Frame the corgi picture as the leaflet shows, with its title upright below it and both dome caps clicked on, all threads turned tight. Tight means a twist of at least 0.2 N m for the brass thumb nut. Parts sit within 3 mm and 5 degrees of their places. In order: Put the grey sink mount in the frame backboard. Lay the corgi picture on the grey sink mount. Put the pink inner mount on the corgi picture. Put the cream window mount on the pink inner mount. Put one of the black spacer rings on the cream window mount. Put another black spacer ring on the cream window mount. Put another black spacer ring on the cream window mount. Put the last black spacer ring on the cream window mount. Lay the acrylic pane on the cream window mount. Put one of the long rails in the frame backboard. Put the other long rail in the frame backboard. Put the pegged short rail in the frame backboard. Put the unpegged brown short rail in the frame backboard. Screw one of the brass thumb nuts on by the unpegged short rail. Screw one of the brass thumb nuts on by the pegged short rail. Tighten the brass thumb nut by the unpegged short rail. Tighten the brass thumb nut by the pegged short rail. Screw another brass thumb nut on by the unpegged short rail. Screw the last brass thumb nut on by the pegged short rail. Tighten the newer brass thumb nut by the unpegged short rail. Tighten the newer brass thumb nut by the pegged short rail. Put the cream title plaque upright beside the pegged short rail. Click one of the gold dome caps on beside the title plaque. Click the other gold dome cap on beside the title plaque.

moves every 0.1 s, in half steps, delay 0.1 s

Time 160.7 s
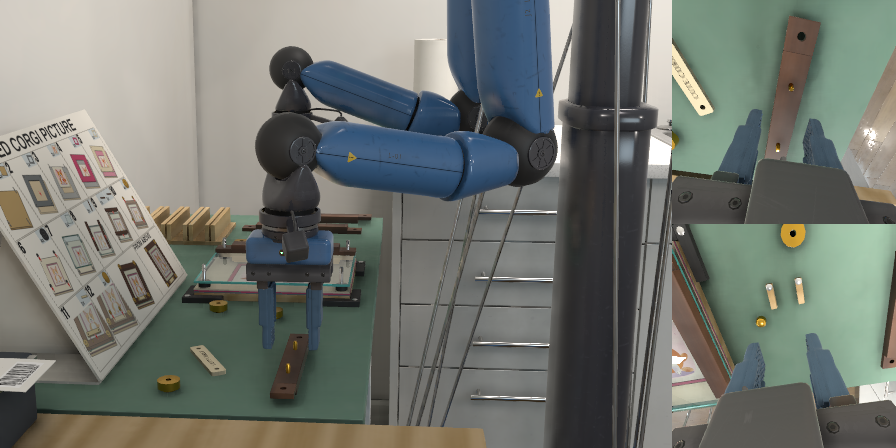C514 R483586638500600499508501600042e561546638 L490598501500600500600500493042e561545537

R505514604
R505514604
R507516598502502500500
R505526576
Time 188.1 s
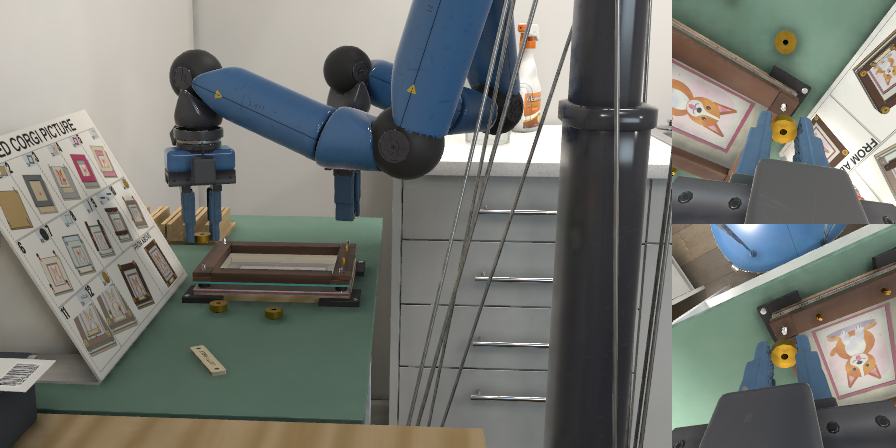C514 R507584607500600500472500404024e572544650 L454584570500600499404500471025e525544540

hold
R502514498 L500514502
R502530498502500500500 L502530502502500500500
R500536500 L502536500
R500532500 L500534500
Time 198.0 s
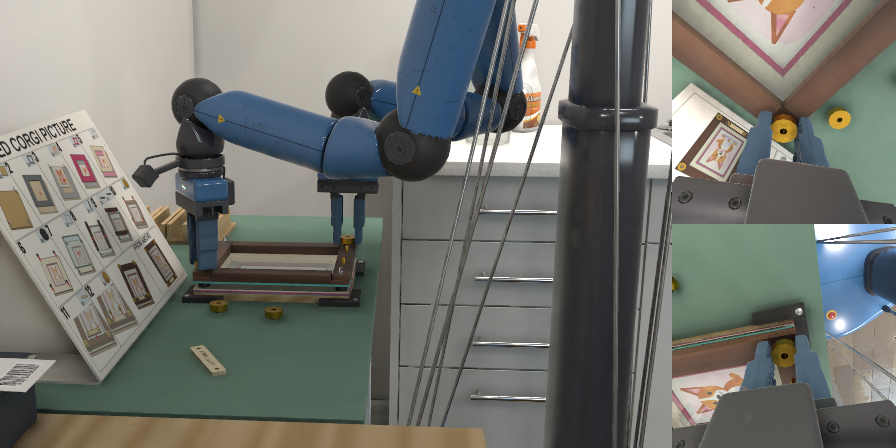C514 R507594606499600500598501481023e573544651 L454594571500600500537500407025e527544539

R500502500500558500500 L500502500500560500508
R500502500500512500500 L500500500500512500500
R500500498500458500500 L500500500500456500500
R500498498500416500500 L500500500500414500500
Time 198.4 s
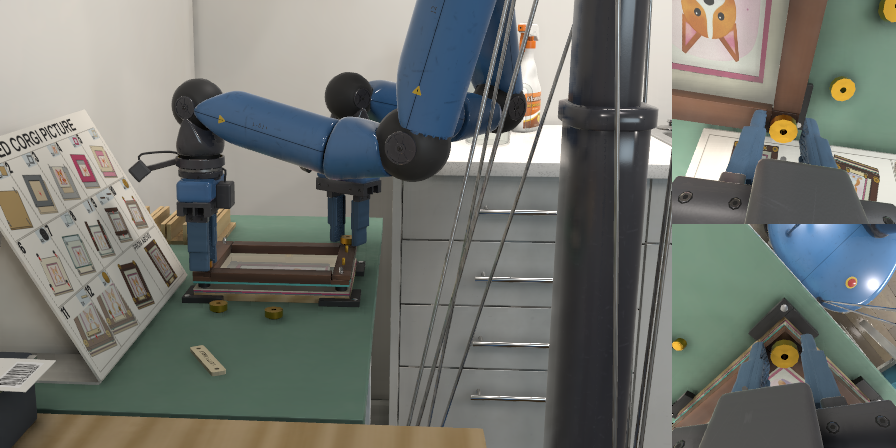C514 R507594606500600501580500440033e573544651 L454594571500600500492500400035e527544539

R500498500500398500500 L500500500500398500500
R500500500500394500500 L500498500500396500500
R500500500500394500500 L500498500500396500500
R500500500500396500500 L500500500500396500500
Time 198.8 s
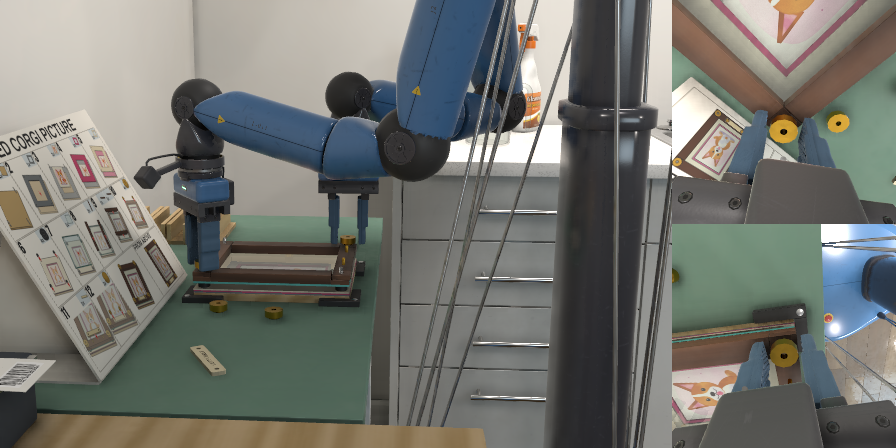C514 R507594606499600500600501508033e573544651 L454594571500600500560500420033e527544539

R500500500500396498500 L500500500500394500500
R500500500500396498500 L502500500500394500500
R500500500500396500500 L502500500500396500500
R500498500500394500500 L500500500500396500500
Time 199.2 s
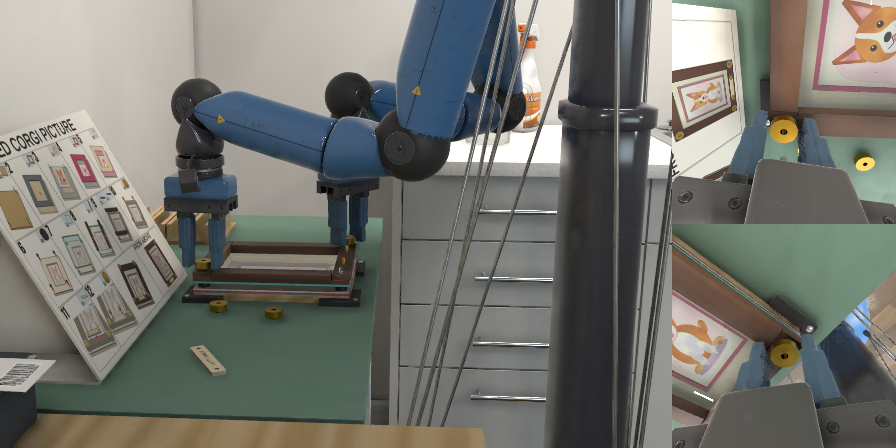C514 R507594606500600500564500577033e573544651 L454594571500600500599500488033e527544539

R500498500500394500500 L500500500500396500500
R500500500500396500500 L500500500500396500500
R500500500500396498500 L500500500500394500500
R500500500500396498500 L500498500500394500500
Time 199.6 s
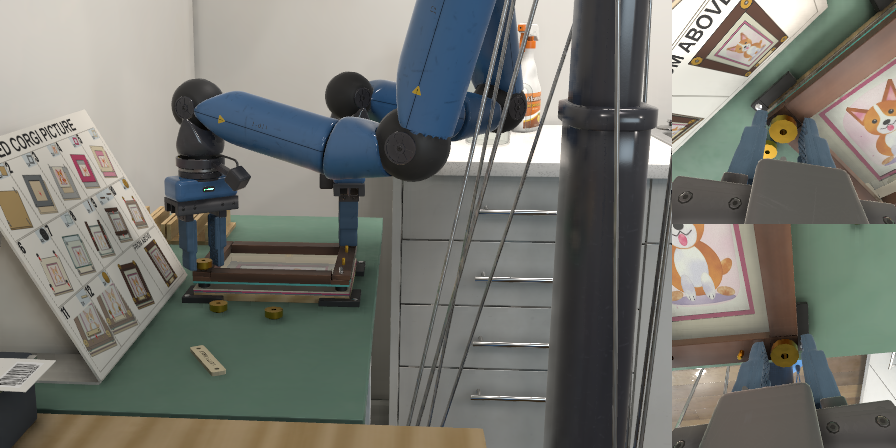C514 R507594606499600500488500599033e573544651 L454594571500600500577500563033e527544539

R500500500500396500500 L500498500500396500500
R502500500500396500500 L500500500500396500500
R502500500500394500500 L500500500500396500500
R500500500500394500500 L500500500500396500500
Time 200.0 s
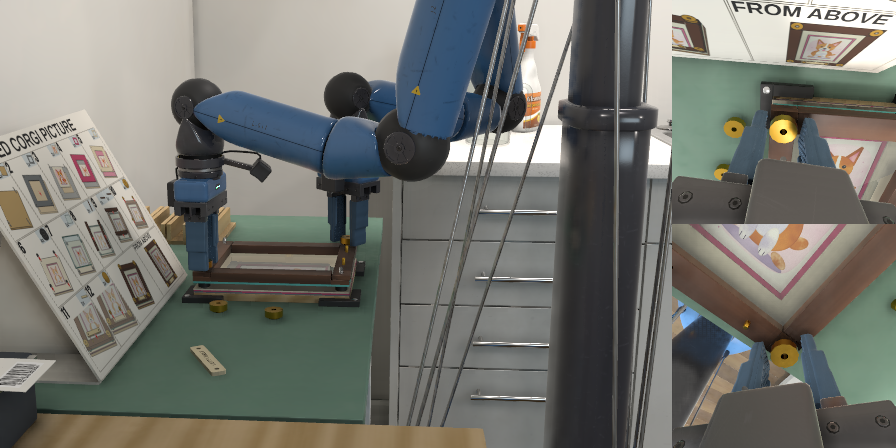C514 R507594606500600500420500560033e573544651 L454594571500600500508500600033e527544539

R500500500500396500500 L500500500500396500500
R500498500500396500500 L500500500500394500500
R500498500500394500500 L500498500500394500500
R500500500500394500500 L500498500500396502500
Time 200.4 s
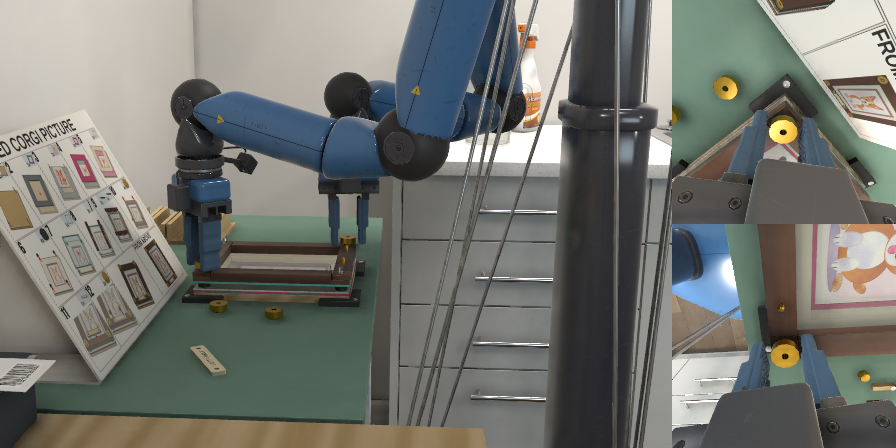C514 R507594606500600500401500484033e573544651 L454594571500600500433500574033e527544539

R500500500500396500500 L500500500500396502500
R500500500500396500500 L502500500500396500500
R500500500500396500500 L500500500500394500500
R500500500500396500500 L500500500500394500500
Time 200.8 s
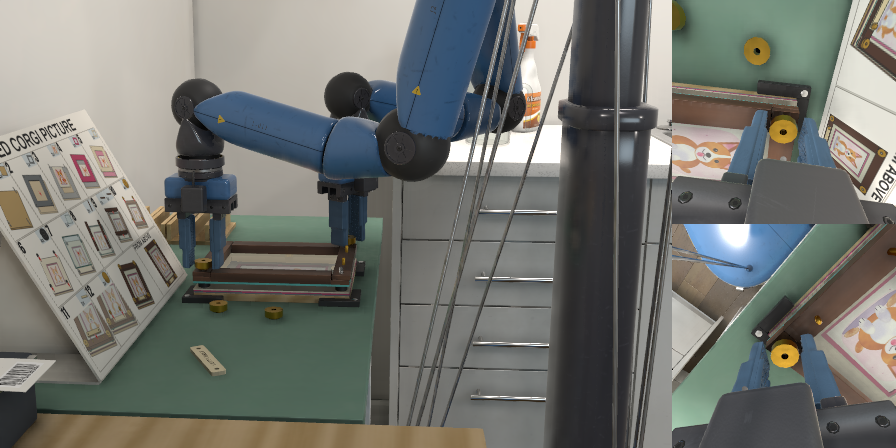C514 R507594606500600500443500418033e573544651 L454594571500600500400500504033e527544539

R500500500500396500500 L500500500500396500500
R500498500500402500480 L500500500500404502480
R500498500500438500500 L500498500500440502500
L502498500500478500500
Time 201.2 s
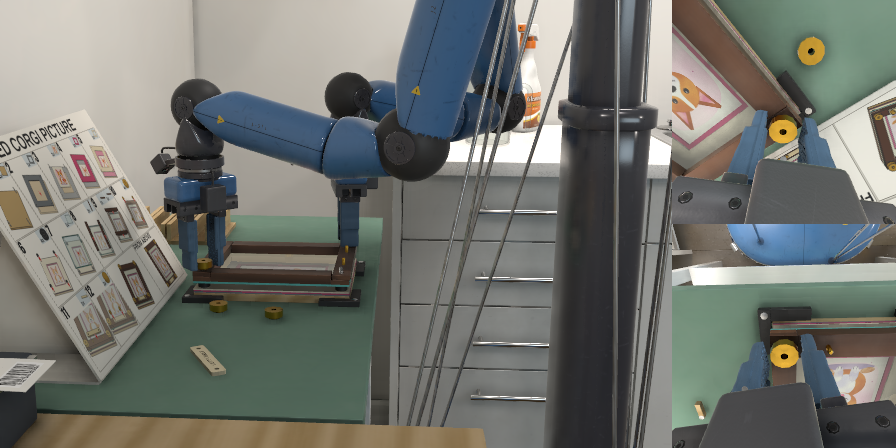C514 R507594606500600501518501402033e573544651 L454594571500600500427500432033e527544539

L500500500
R500500500500500500500
hold
hold
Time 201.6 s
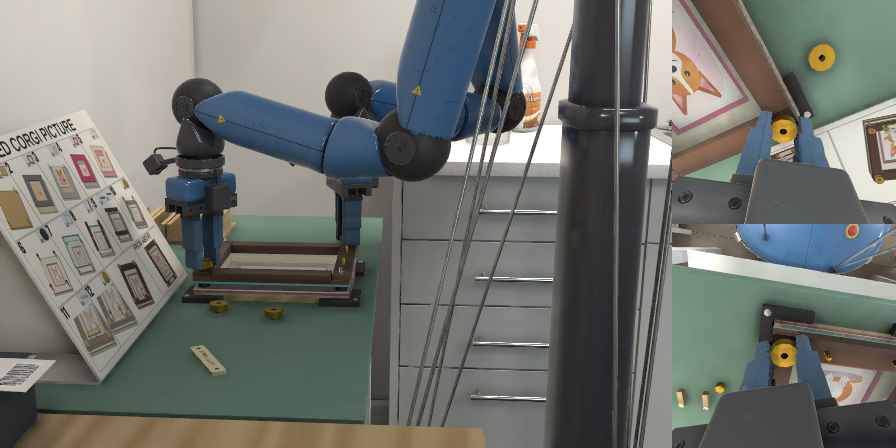C514 R507594606500600501527501404024e573544651 L454594571500600500434500425024e527544539

hold
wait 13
R500500500500544500500 L500500500500546500500
R500500500500590500500 L500500500500590500500
R500500500500604500500 L500500500500604500500
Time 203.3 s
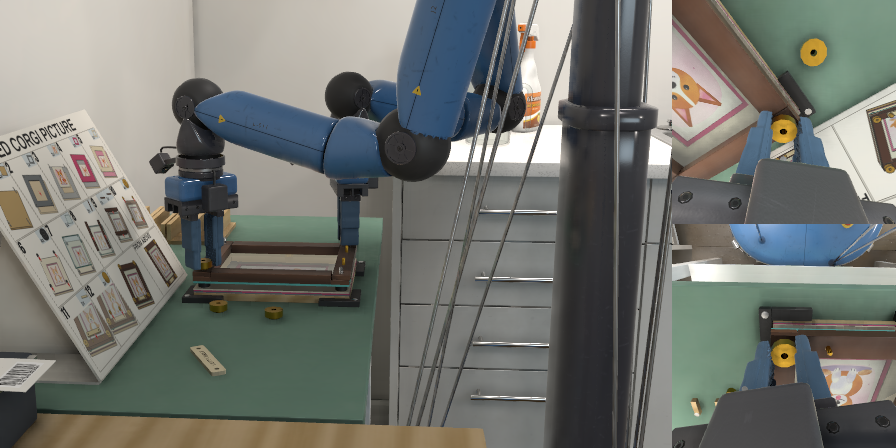C514 R507594606500600501504501400023e573544651 L454594571500600500417500444024e527544539

R500500500500604500500 L500500500500604498500
R500500500500604500500 L500500500500604498500
R500500500500604500500 L500500500500604500500
R500500500500604500500 L500500500500606500500
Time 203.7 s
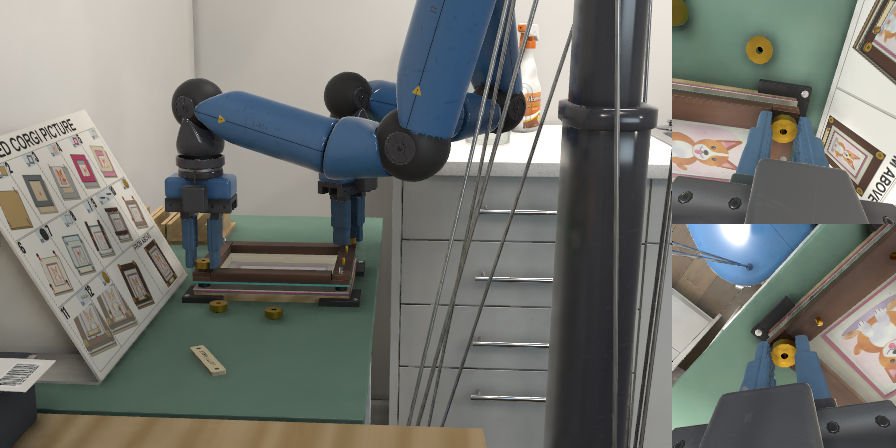C514 R507594606500600500431501428023e573544651 L454594571500600500402500520024e527544539

R500500500500606500500 L500502500500606498500
R500500500500606500500 L500502500500604498500
R500500500500604500500 L500502500500604500500
R500500500500604500500 L500502500500606500500
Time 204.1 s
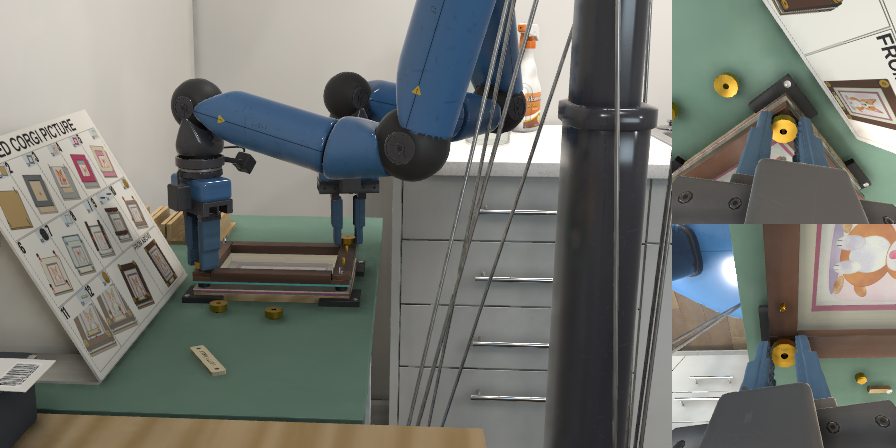C514 R507594606501600500400501500023e573544650 L454594571500600500446500584024e527544539

R500500500500604500500 L500502500500606500500
R500500500500606500500 L500502500500604500500
R500502500500606500500 L500502500500604500500
R500502500500604500500 L500502500500606500500
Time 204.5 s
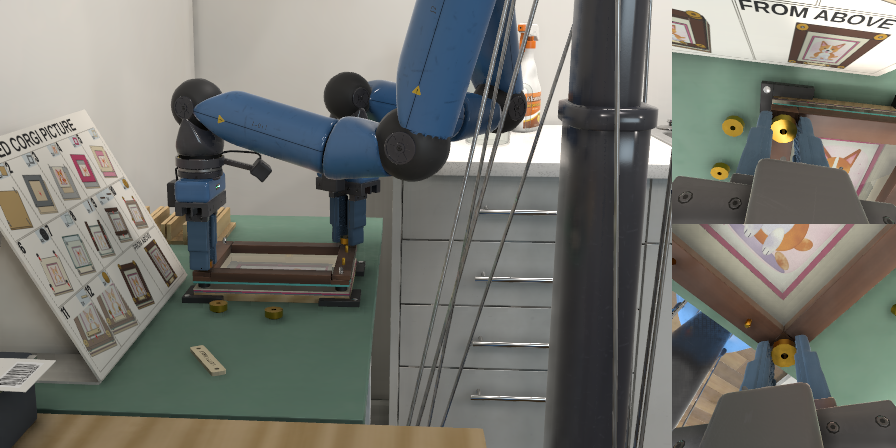C514 R507594606500600499431501573023e573544651 L454594571500600500524500597024e527544539

R500502500500604500500 L500502500500606500500
R500502500502606500500 L500502500500604500500
R500502500502606500500 L500502500500604500500
R500502500500604500500 L500502500500606500500
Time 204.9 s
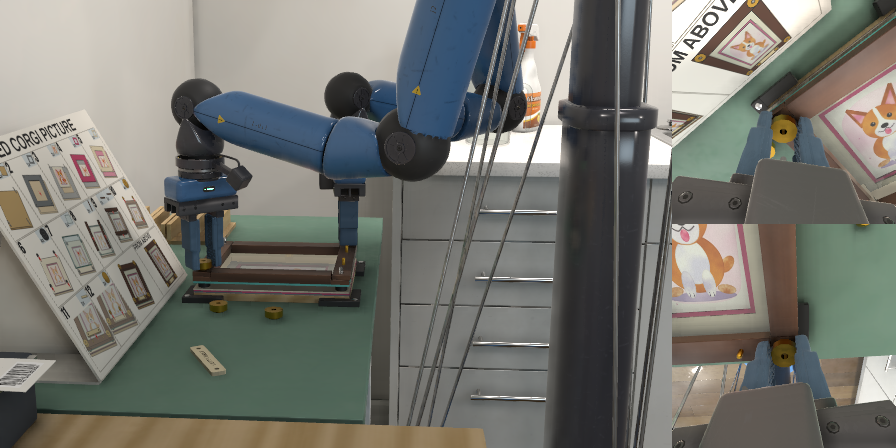C514 R507594606500600500505500600023e573544651 L454594571500600500587500550024e527544539

R500502500500604500500 L500502500498606500500
R500502500500604500500 L500502500498604500500
R500502500500604500500 L500502500500604500500
R500502500500604500500 L500502500500606498500
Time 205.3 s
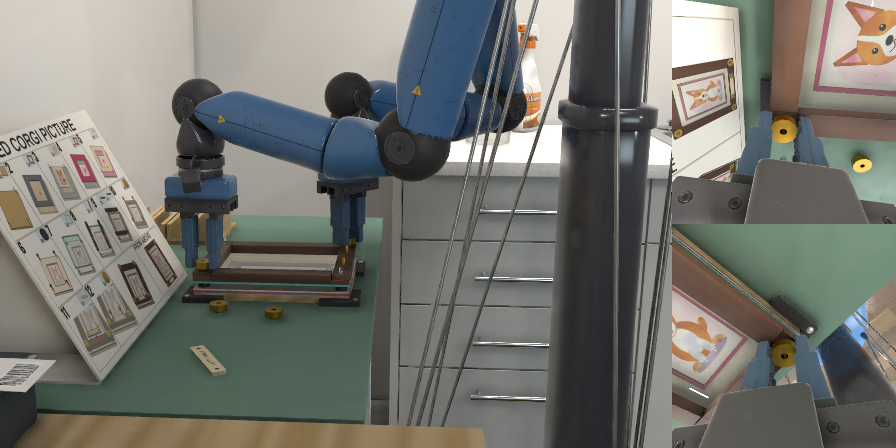C514 R507594606500600500575500566023e573544651 L454594571500600500596500472024e527544539

R500502500500606500500 L500502500500606498500
R500502500500606500500 L500502500500604500500
R500502500502604500500 L500502500500604500500
R500502500502604500500 L500502500500606500500
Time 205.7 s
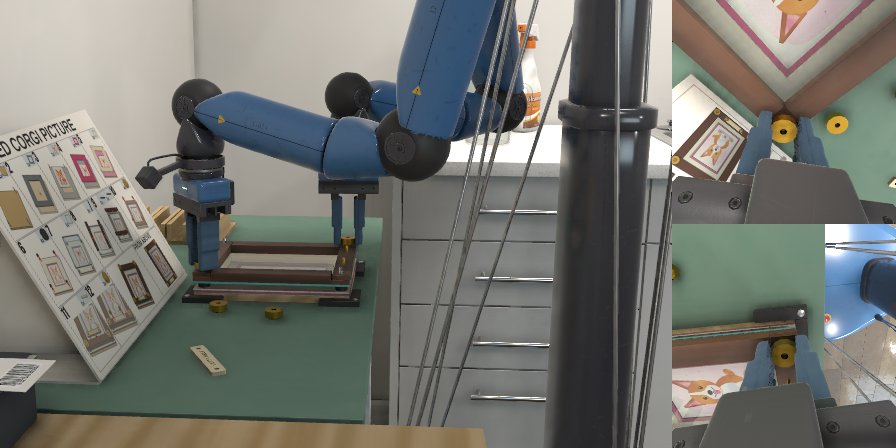C514 R507594606500600500600500491023e573544651 L454594571500600500546500411024e527544539

R500502500500598500510 L500502500500598500510
R500502500500560500500 L500502500500560500508
R500502500500512500500 L500502500500512500500
R500500500500458500500 L500502500500458500500
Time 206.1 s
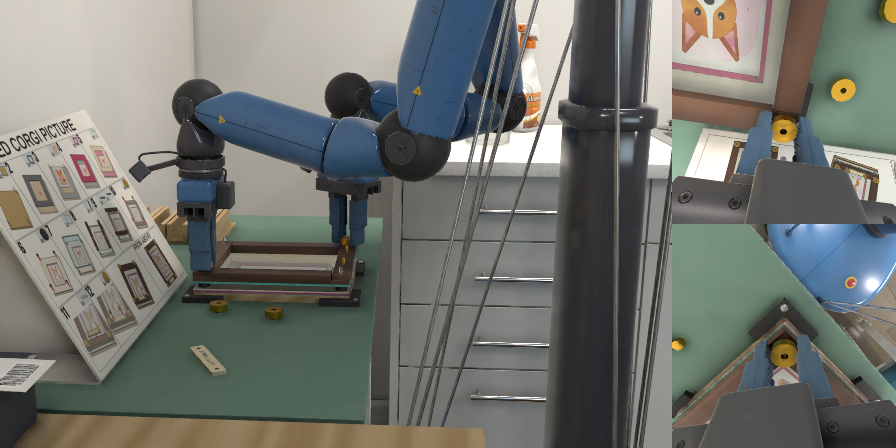C514 R507595606500600500580500440032e573544651 L454594571500600500491500400024e527544539

R500500500500414500500 L500502500500414500500
R500500500500398500500 L500500500500398500500
R500500500500396500500 L500498500500396500500
R500498500500396500500 L500498500500394500500
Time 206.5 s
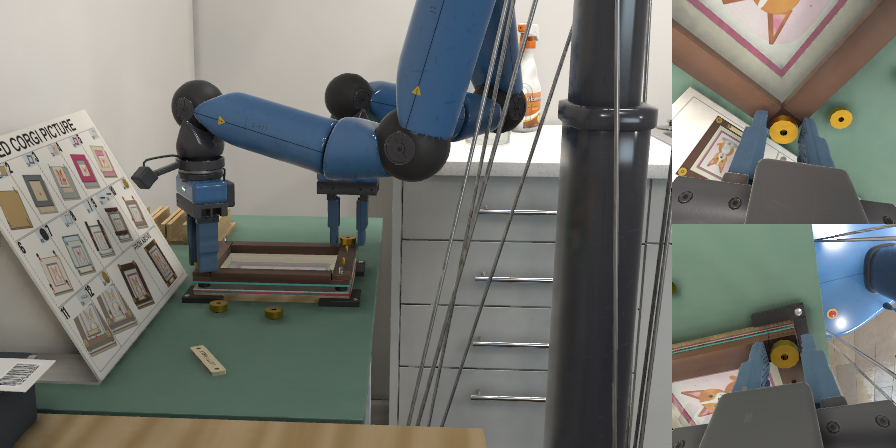C514 R507595606500600500600500498033e573544651 L454595571500600500551500414032e527544539

R500498500500394500500 L500500500500394500500
R500500500500394500500 L500500500500396500500
R500500500500396500500 L500498500500396500500
R500500500500396500500 L500498500500394500500
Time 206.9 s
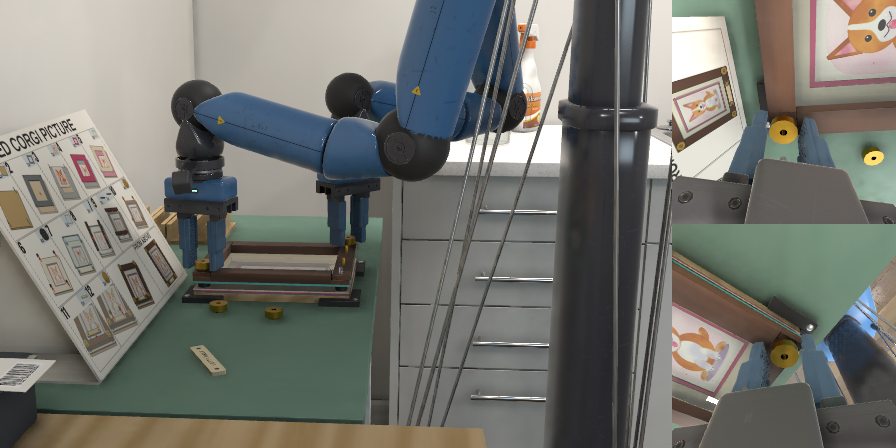C514 R507595606499600500570500571033e573544651 L454595571500600500598500478032e527544539

R500500498500394500500 L500500500500394500500
R500500500500396500500 L500500500500396500500
R500500500500396498500 L500500500500396500500
R502500500500394498500 L500500500500396500500
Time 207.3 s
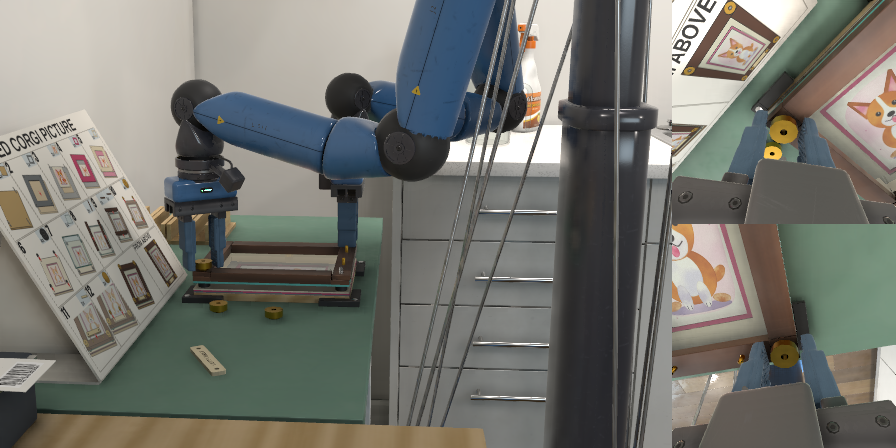C514 R507595606500600499497501600033e573544651 L454595571500600500583500555032e527544539

R500500500500394500500 L500500500500396500500
R500498500500396500500 L502500500500394500500
R500498500500396500500 L502500500500394500500
R500500500500396500500 L500500500500396500500
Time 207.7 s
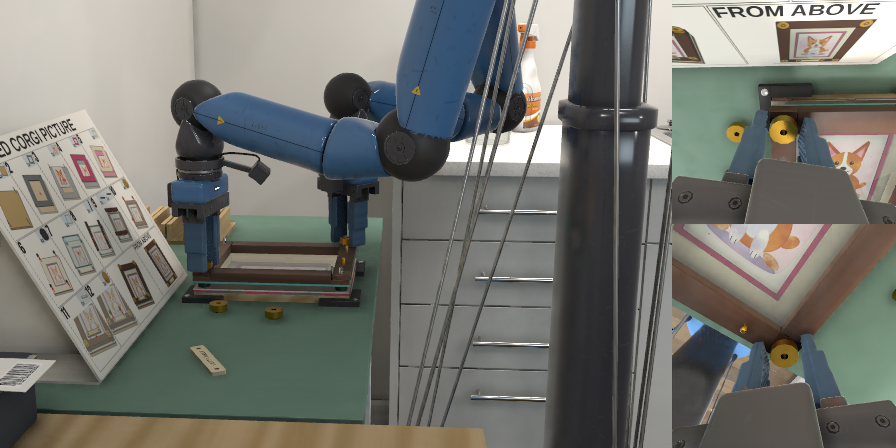C514 R507594606501600500426501567033e573544651 L454595571500600500517500598032e527544539

R500500500500396500500 L500498500500396500500
R500500500500394500500 L500498500500396500500
R500500500500394500500 L500500500500396500500
R500500500500396500500 L500500500500396500500
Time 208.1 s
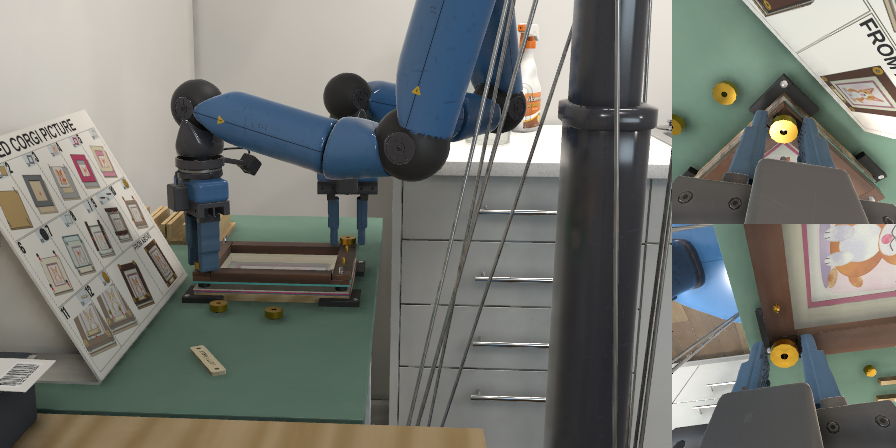C514 R507595606501600500400501493033e573544651 L454595571500600500441500581032e527544539

R500500500500396500500 L500500500500394500500
R500500500500396500500 L500500500500394500500
R500500500500396500500 L500500500500396500500
R502498500500396500500 L500498500500396502500
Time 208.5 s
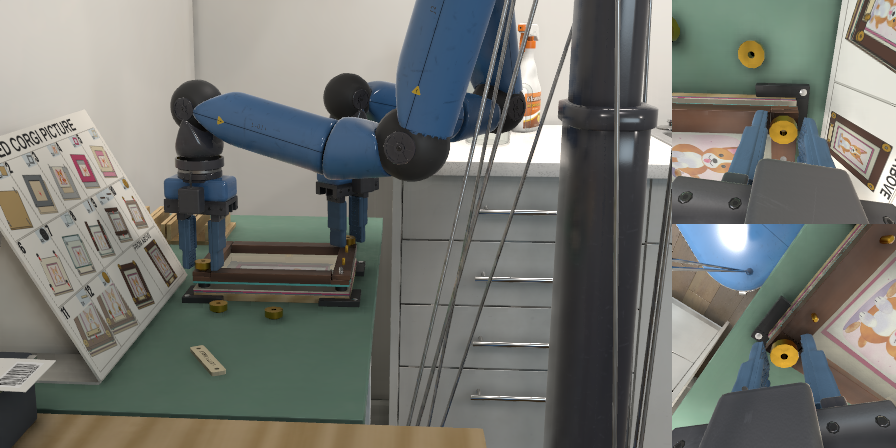C514 R507595606500600501436501423033e573544651 L454595571500600500401500513032e527544539

R502498500500394500500 L500498500500396502500
R500500500500394500500 L502500500500396500500
R500500500500404500480 L502500500500402500481
R500500500500440500500 L500500500500440500500
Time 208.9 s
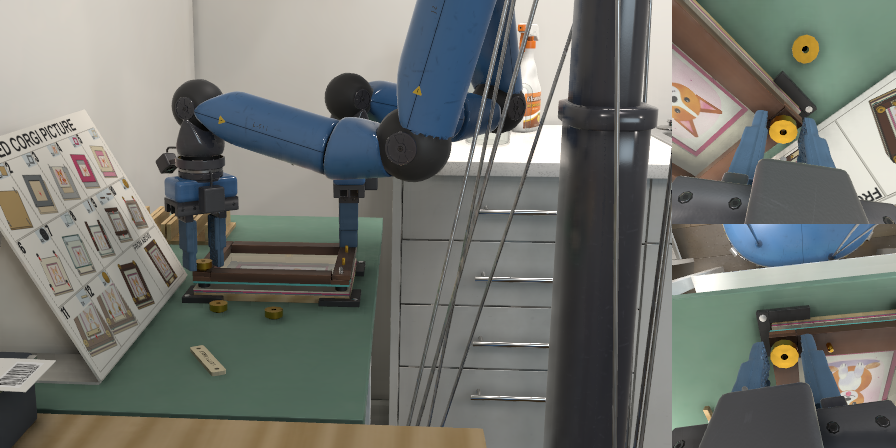C514 R507595606500600501510501401033e573544651 L454594570500600500421500439032e527544539

R500500500500478500500 L500500500500478500500
L500500500
hold
hold
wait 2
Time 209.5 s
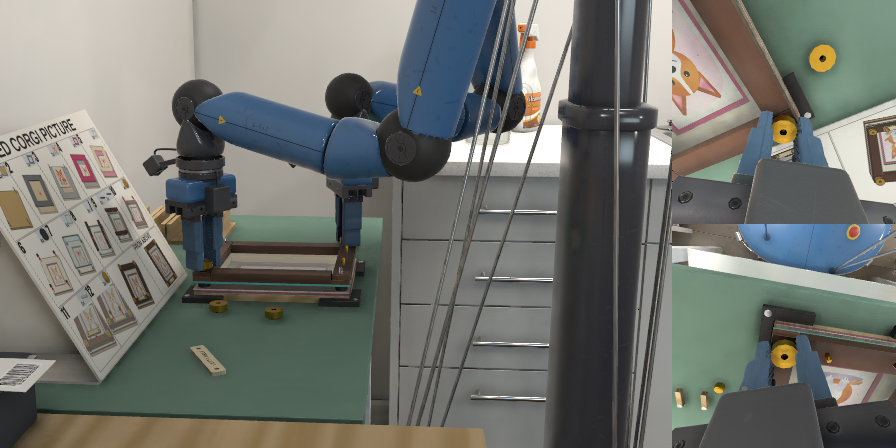C514 R507595606500600501528501404024e573544651 L454595571500600500434500425023e527544539

R500500500498546500500 L500500500500546500500
R500500500498590500500 L500500500500590500500
R500500500500602500500 L500500500500604500500
R500500500500604500500 L500500500500604500500
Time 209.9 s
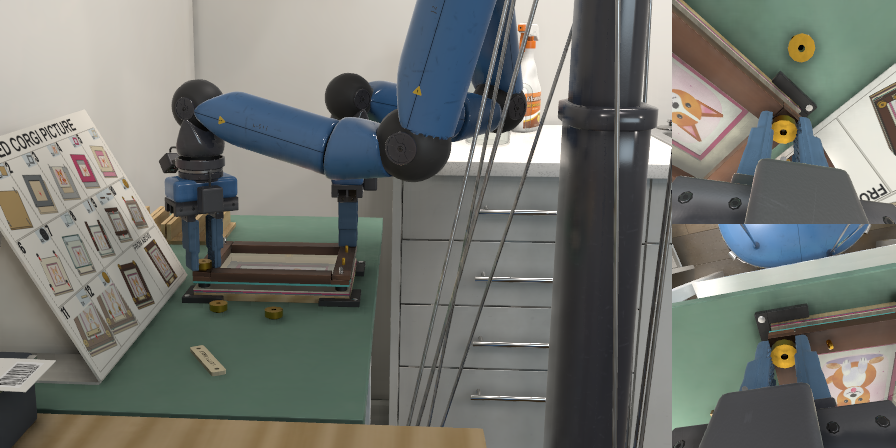C514 R507595606500600500485500401023e573544651 L454595571500600501408500460023e527544539

R500500500500606500500 L500500500500604500500
R500500500500606500500 L500500500500606500500
R500500500500604500500 L500500500500606500500
R500500500500604500500 L500500500500604500500
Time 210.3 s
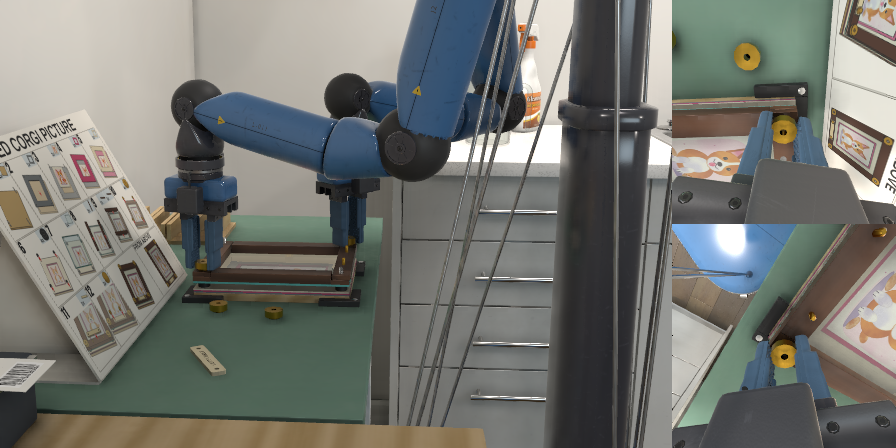C514 R507595606500600500418500443023e573544651 L454595571500600501408500539023e527544539

R500500500500606500500 L500500500500604500500
R500500500500606500500 L500500500500606500500
R500500500500604500500 L500500500500606500500
R500500500500604500500 L500500500500604500500
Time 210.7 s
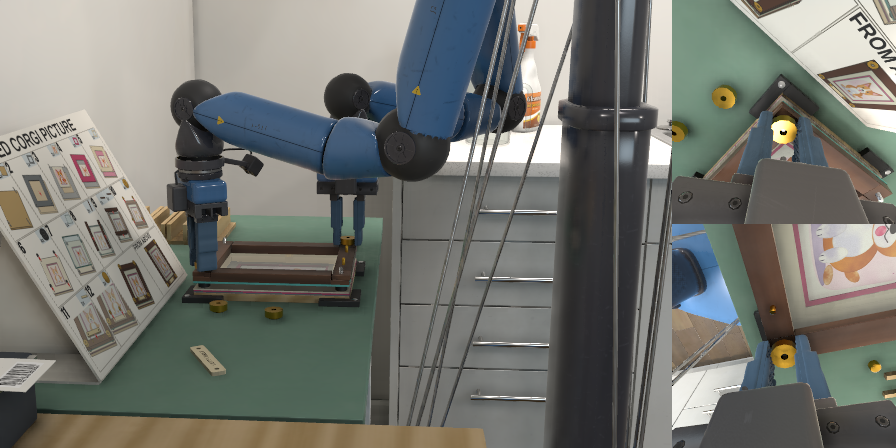C514 R507595606500600500402500520023e573544651 L454595571500600501465500594023e527544539

R500500500500604500500 L500500500500604500500
R500500500500604500500 L500500500500606500500
R500500500500606500500 L500500500500606500500
R500500500500606500500 L500500500500604500500
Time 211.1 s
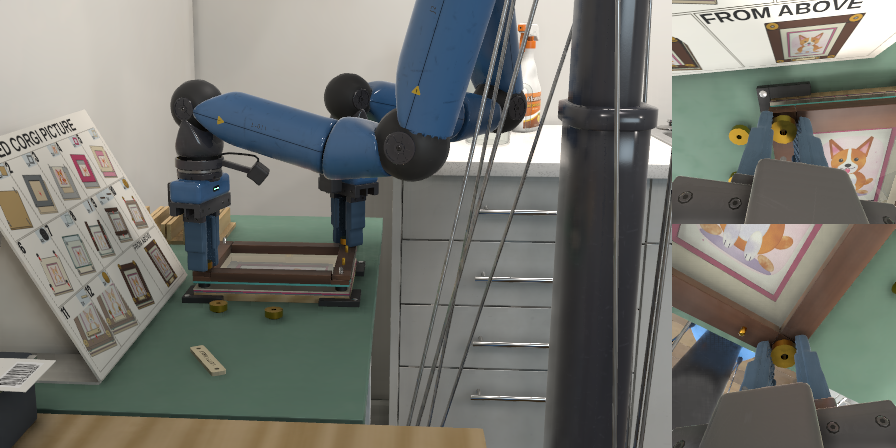C514 R507595606500600499446501584023e573544651 L454595571500600500543500590023e527544539

R500500500500606500500 L500500500500604500500
R500500500500604500500 L500500500500606500500
R500500500500604500500 L500500500500606500500
R500500500500606500500 L500502500500604500500
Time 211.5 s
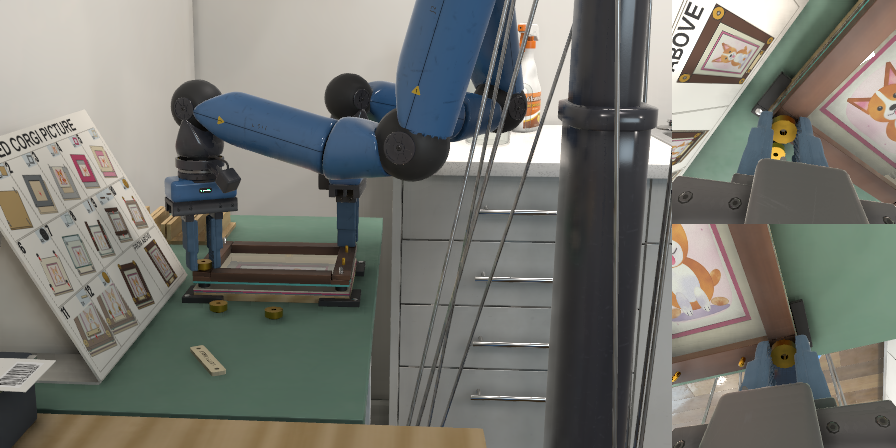C514 R507595606500600499524501597023e573544651 L454595571500600500595500531023e527544539

R500500500500606500500 L500502500500604500500
R500500500500604500500 L500502500500606500500
R500500500500604500500 L500502500500606500500
R500500500502606500500 L500502500500604500500
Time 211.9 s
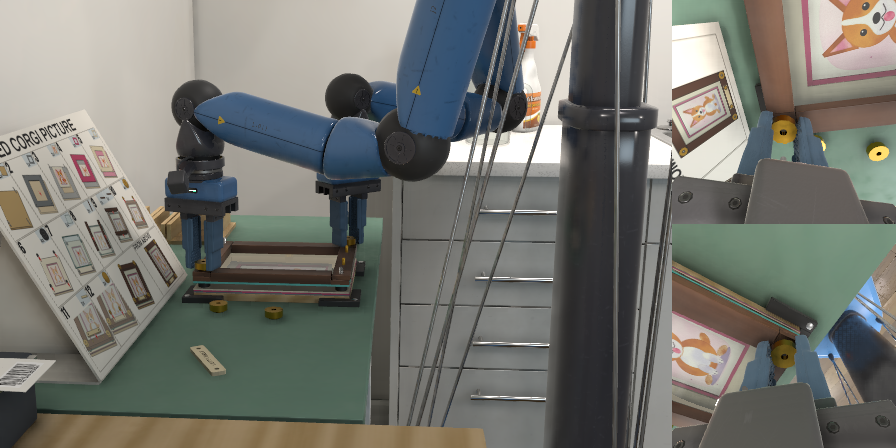C514 R507595606499600500587501550023e573544651 L454595571500600500588500453023e527544539

R500500500502606500500 L500502500500604500500
R500500500500604500500 L500502500500606500500
R500500500500604500500 L500502500500606500500
R500500500500598500510 L500502500500598500510
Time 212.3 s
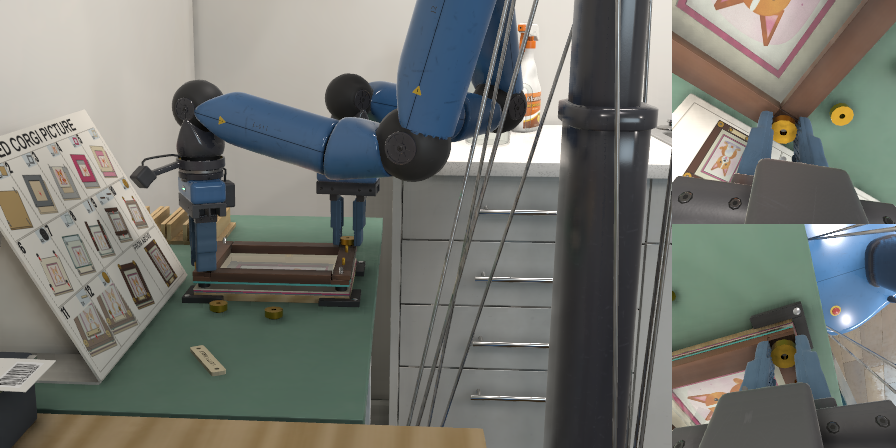C514 R507595606500600500596500472023e573544651 L454595571500600500527500404023e527544539

R500500500500560500500 L500502500500560500500
R500500500500512500500 L500502500500512500500
R500500500500458500500 L500500500500456500500
R500500500500416500500 L500498500500414500500
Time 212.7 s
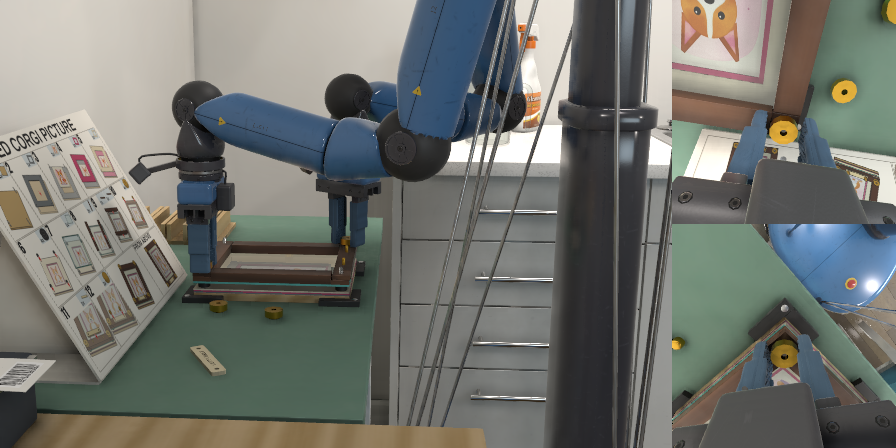C514 R507595606500600500583500445033e573544651 L454595571500600500497500400033e527544539

R500500500500398500500 L500500500500398500500
R500500500500394500500 L500500500500396500500
R500500500500394500500 L500500500500396500500
R500500500500396500500 L500498500500394500500
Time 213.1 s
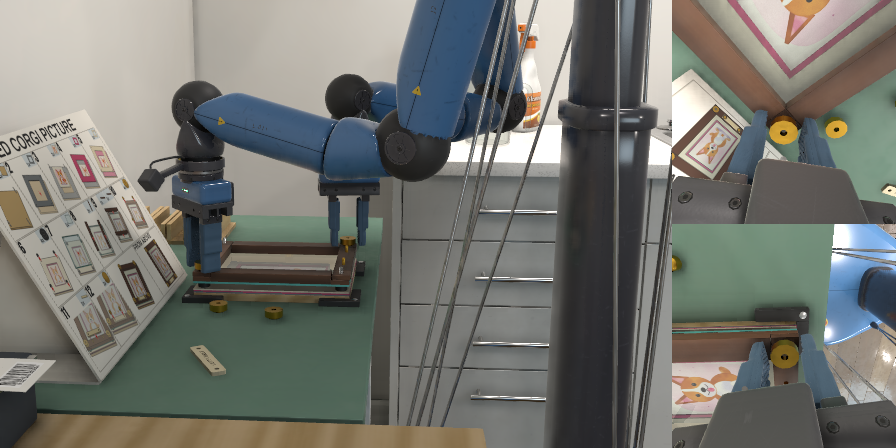C514 R507595606499600500598501519033e573544651 L454595571500600500568500426033e527544539

R500498500500396500500 L500498500500394500500
R500498500500396500500 L500500500500396500500
R500500500500396498500 L500500500500396500500
R500500500500396498500 L500500500500396500500
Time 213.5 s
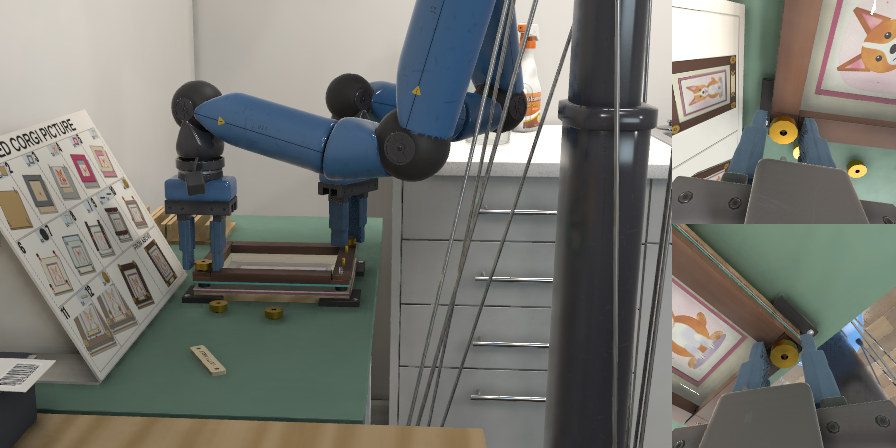C514 R507595606499600500555501584033e574543651 L454595571500600500600500498033e527544539

R500500498500396500500 L500500500500396500500
R500500498500394500500 L500500500500396500500
R502500500500394500500 L500498500500394500500
R502500500500396500500 L500498500500394500500
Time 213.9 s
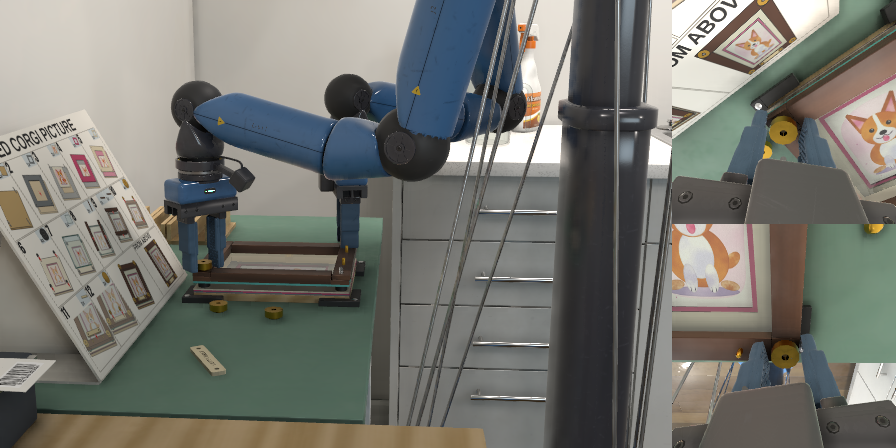C514 R507595606500600500477500597033e573544651 L454595571500600500571500571033e527544539

R500500500500396500500 L500500500500396500500
R500498500500396500500 L502500500500396500500
R500498500500394500500 L500500500500396500500
R500500500500394500500 L500500500500396500500
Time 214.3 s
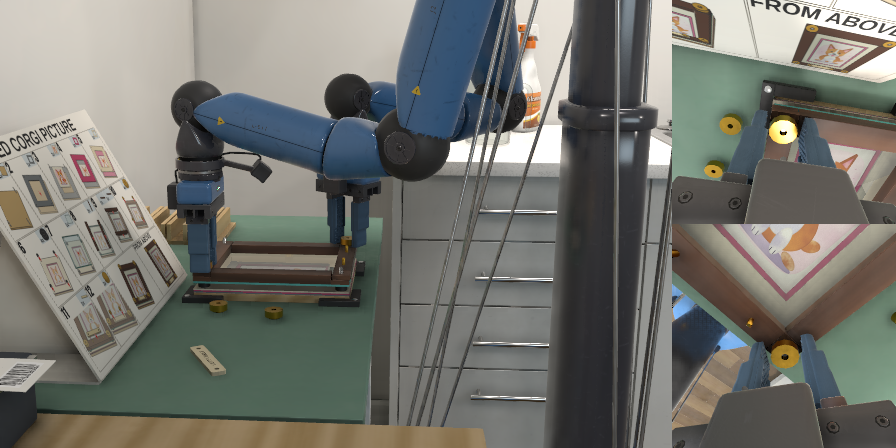C514 R507595606500600500414500551033e573544651 L454595571500600500498500600033e527544539

R500500500500396500500 L500500500500394500500
R500500500500396500500 L500500500500394500500
R500500500500396500500 L500498500500396500500
R500500502500396500500 L500498500500396502500
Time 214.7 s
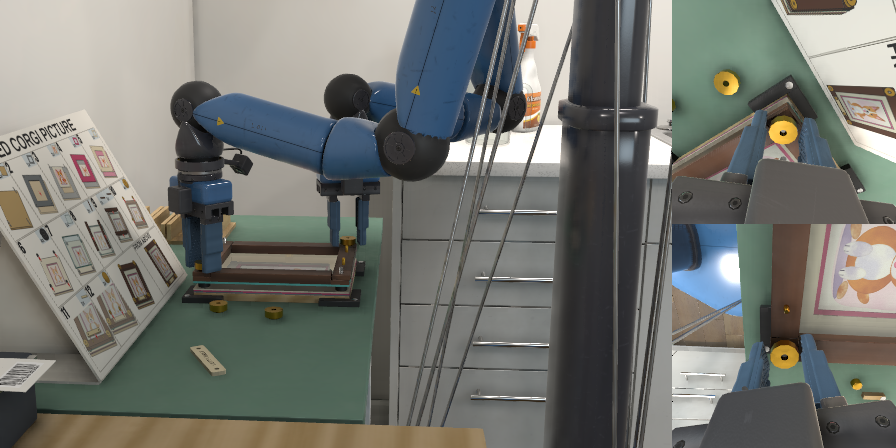C514 R507595606500600500404500473033e573544651 L454595571501600500426500567033e527544539

R500500502500394500500 L500500500500396502500
R500500500500394500500 L502500500500396500500
R500498500500396500500 L502500500500396500500
R500498500500396500500 L500500500500394500500
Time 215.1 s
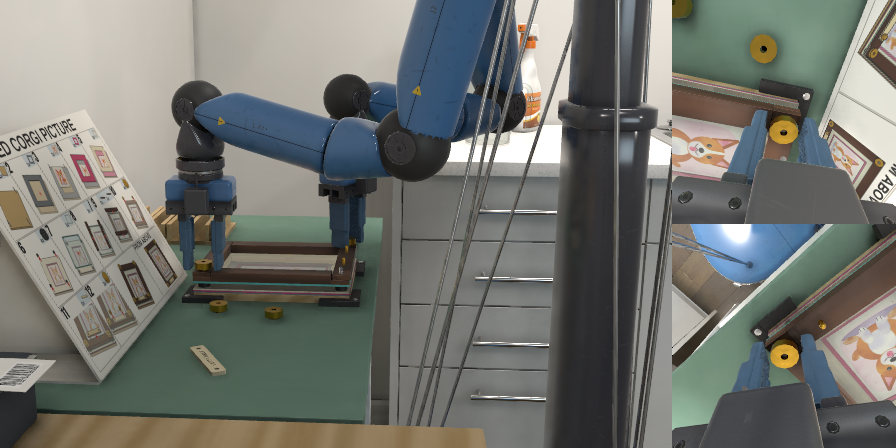C514 R507595606501600500453500412033e573544651 L454595571500600500400500494033e527544539

R500500500500396500500 L500500500500394500500
R500500500500402500480 L500500500500404500480
R500500500500438500500 L500500500500440500500
L500498500500478500500
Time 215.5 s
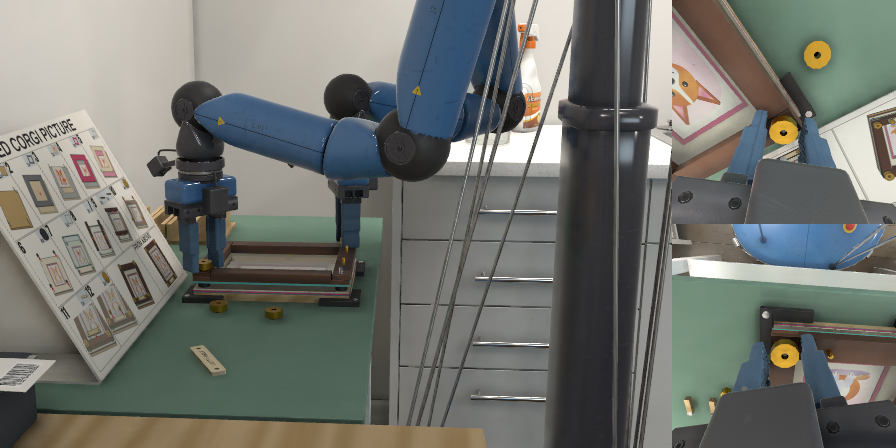C514 R507595606500600501524501403033e573544651 L454595571500600500430500428032e527544539

R502500500500498500500 L500498500
hold
hold
hold
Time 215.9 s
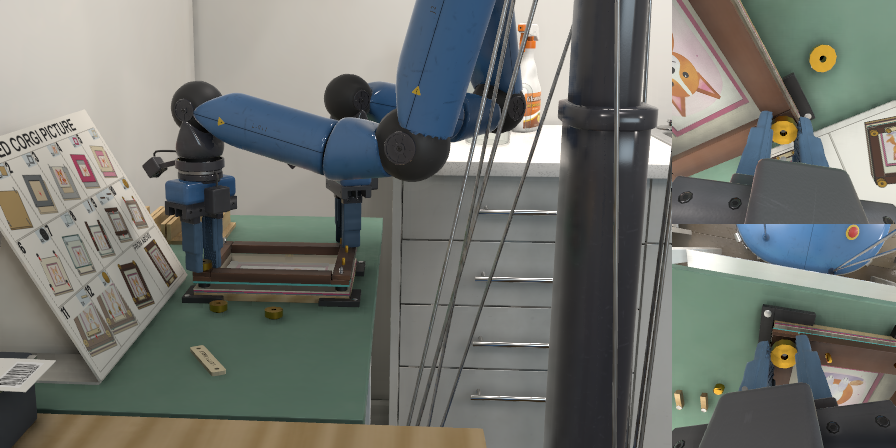C514 R507595606500600501528501404024e573544651 L454595571500600500433500425024e527544539

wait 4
L500496500
hold
hold
R500500500500544500500 L500496500500544500500
R500500500500590500500 L500496500500590500500
R500500500500606500500 L500496500500606500500
R500500500500606500500 L500498500500606500500
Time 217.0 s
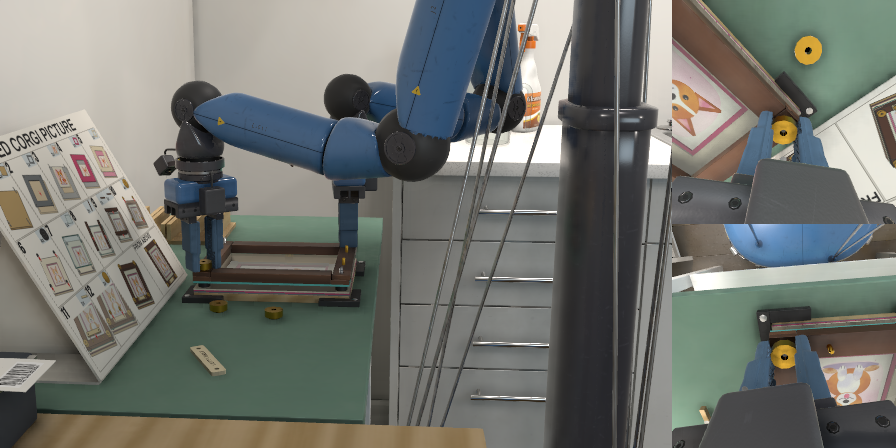C514 R507595606501600500494500400023e573544651 L454595571500600500412500452023e527544539

R500500500500606500500 L500498500500606500500
R500500500500606500500 L500496500500606500500
R500500500502606500500 L500498500500606500500
R500500500502608500500 L500498500500606500500
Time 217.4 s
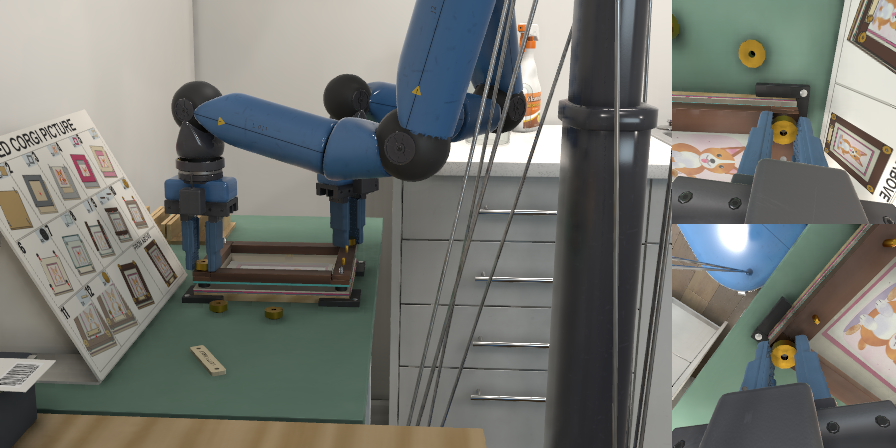C514 R507595606501600500423500436023e573544651 L454595571500600500405500531023e527544539

R500500500500608500500 L502498500500606500500
R500500500500606500500 L502498500500606498500
R500500500502606500500 L500498500500606498500
R500500500502606500500 L500498500500606498500
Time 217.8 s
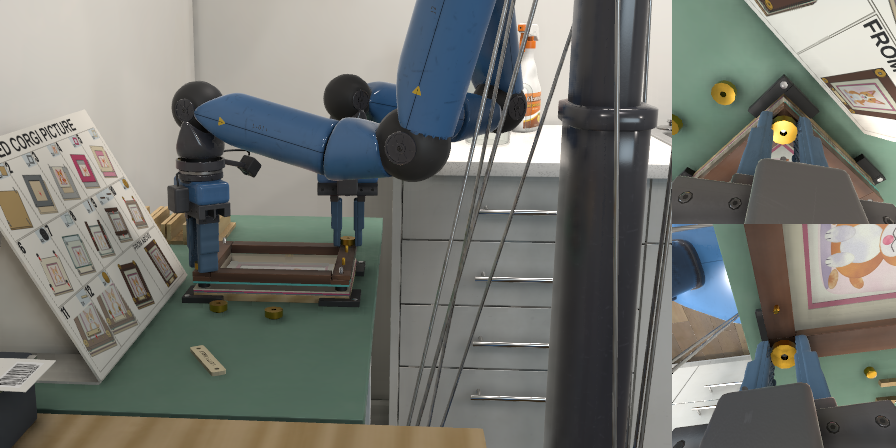C514 R507595606500600499401501512023e573544651 L454595571500600500457500590023e527544539

R500500500500606500500 L500498500500606500500
R500500500500608500500 L500498500500608500500
R500500500500608500500 L500498500500608500500
R500500500500606500500 L500498500500606500500
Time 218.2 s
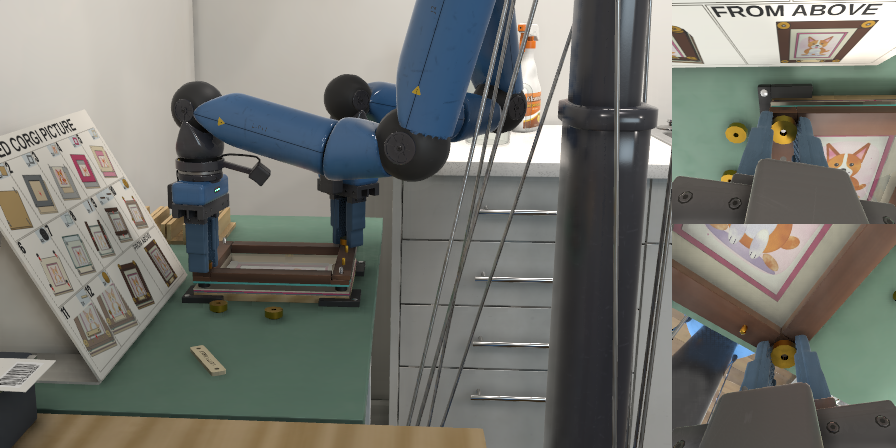C514 R507595606500600499442501581023e573544651 L454595571500600500537500593023e527544539

R500500500500606500500 L500498500500606500500
R500500500500606500500 L500498500500606500500
R500500500500608500500 L500498500500606500500
R500500500500604500500 L500498500500604500500
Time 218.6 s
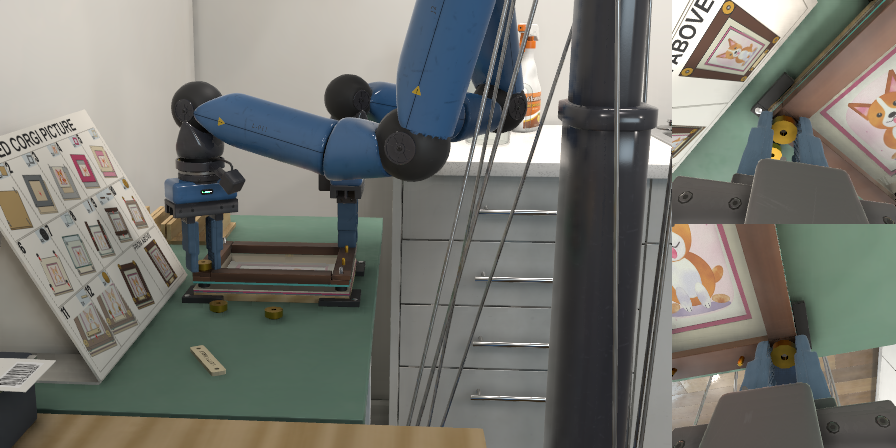C514 R507595606500600499519501598023e573544651 L454595571500600500593500538023e527544539

R500500500500588500500 L500498500500590500500
R500500500502572500500 L502498500500574500500
R500500500502560500500 L502498500500562500500
R500500500500550500500 L502498500500552500500
